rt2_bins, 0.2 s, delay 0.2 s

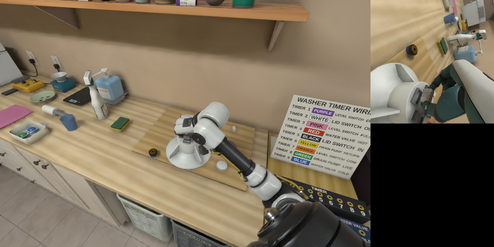R 466 -343 1049, 32 -35 -88, 74 67 0, 11, tips 15 29 124, 15 65 125, 7 45 63, -10 43 56, -22 42 51. Base. Head -35 40. Camera 63 -54 1537, 62 -44 -65, -57 -82 0

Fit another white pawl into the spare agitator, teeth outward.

0 128 128 127 128 128 128 255 128 128 128 128 128 128 128 128 128 128 128 128 128 128 128 128 128 128 128 128
